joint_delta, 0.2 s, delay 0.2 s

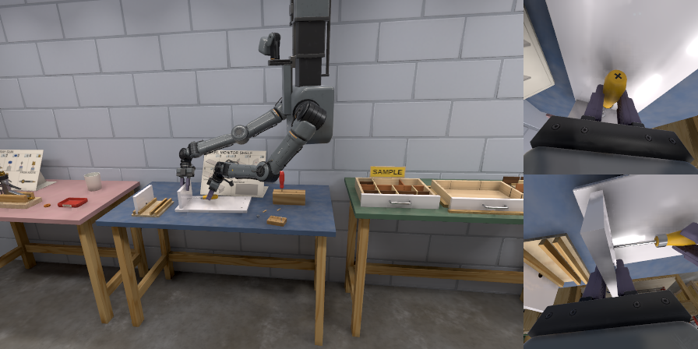R joints 58 -7 33 25 28 -76 -119, 693 -190 105, 9 41 -91, -98 19 -1, 22. L joints 32 -11 -53 59 -7 -62 56, 549 -158 58, 44 -18 -88, 16 98 -12, 26. Torso joints 519. Base. Camera 363 1533 748, -7 -94 -32, -100 9 -4

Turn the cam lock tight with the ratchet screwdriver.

R497497500506504496496478 L434512639538417615511474 T501 B500500500
